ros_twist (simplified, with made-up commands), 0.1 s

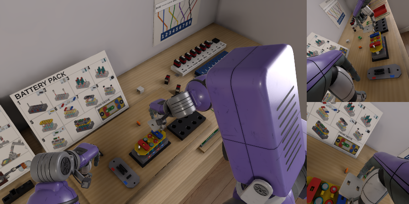R 491 -94 154, 0 -1 -100, 98 -21 0, 30, tips 15 16 124, 15 78 125, 6 45 62, -10 43 56. L 486 207 184, 0 0 -100, -46 89 0, 14, tips 15 -26 124, 15 -67 126, 7 -43 74, -10 -40 66. Base. Camera 108 333 889, 47 -49 -73, -70 -71 3

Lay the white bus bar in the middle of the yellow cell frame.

right_twist: {linear: {x: -0.032, y: 0.100, z: -0.052}, angular: {x: 0.01, y: 0.02, z: 0.52}}
right_gripper: {position: 0.015}
right_thumb: {thumb_x: 0.000, thumb_y: 0.000, thumb_z: 0.000}
right_index: {index_x: 0.000, index_y: 0.000, index_z: 0.000}
right_middle: {middle_x: 0.000, middle_y: 0.000, middle_z: 0.000}
right_ring: {ring_x: 0.000, ring_y: 0.000, ring_z: 0.000}
left_twist: {linear: {x: 0.000, y: 0.000, z: 0.000}, angular: {x: 0.00, y: 0.00, z: 0.00}}
left_gripper: {position: 0.014}
left_thumb: {thumb_x: 0.000, thumb_y: 0.000, thumb_z: 0.000}
left_index: {index_x: 0.000, index_y: 0.000, index_z: 0.000}
left_middle: {middle_x: 0.000, middle_y: 0.000, middle_z: 0.000}
left_ring: {ring_x: 0.000, ring_y: 0.000, ring_z: 0.000}
cmd_vel: {linear: {x: 0.000, y: 0.000}, angular: {z: 0.00}}
